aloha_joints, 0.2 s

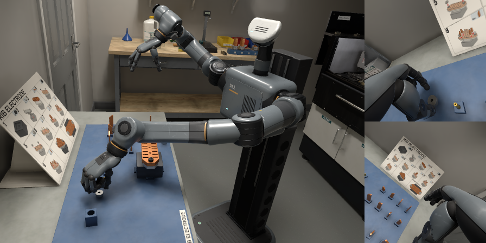R joints 75 105 -36 115 -87 92 -130, 453 -280 305, 0 0 -100, 95 -31 0, 96, tips 17 -13 122, 29 106 123, 6 107 125, -18 107 121. L joints 86 35 -87 65 64 -58 65, 776 90 47, 0 1 -100, -99 -11 0, 20, tips 17 -21 124, 26 -70 125, 6 -44 75, -13 -40 67. Torso joints 584. Base. Camera 938 779 650, -49 -74 -45, -85 51 9
[1.503, 0.612, -1.516, 1.128, 1.115, -1.014, 1.132, 0.20, 0.017, -0.021, 0.124, 0.026, -0.070, 0.125, 0.006, -0.044, 0.075, -0.013, -0.040, 0.067, 1.302, 1.830, -0.631, 2.000, -1.522, 1.611, -2.261, 1.00, 0.017, -0.013, 0.122, 0.029, 0.106, 0.123, 0.006, 0.107, 0.125, -0.018, 0.107, 0.121, 0.584, 0.000, 0.000, 0.000]

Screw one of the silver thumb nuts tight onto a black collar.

[1.489, 0.611, -1.520, 1.129, 1.102, -1.003, 1.141, 0.20, 0.017, -0.021, 0.124, 0.025, -0.071, 0.125, 0.006, -0.044, 0.075, -0.013, -0.040, 0.067, 1.303, 1.828, -0.631, 1.999, -1.523, 1.612, -2.260, 1.00, 0.017, -0.013, 0.122, 0.029, 0.106, 0.124, 0.006, 0.107, 0.125, -0.018, 0.107, 0.121, 0.584, 0.000, 0.000, 0.000]
